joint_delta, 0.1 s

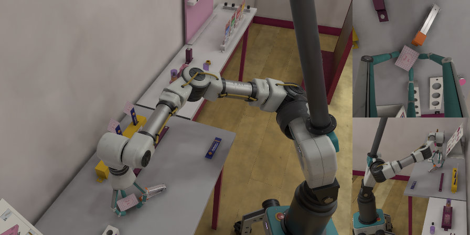R joints 130 0 -100 67 112 -88 -52, 730 116 25, 0 0 -100, -47 89 0, 56, tips 0 -45 200, 25 14 199, -25 14 199. Torso joints 111. Base. Camera 550 690 947, 1 -74 -68, -100 3 -4

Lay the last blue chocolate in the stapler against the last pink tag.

R504506496514504505505499t500500499i501500500m500500500 B500500500
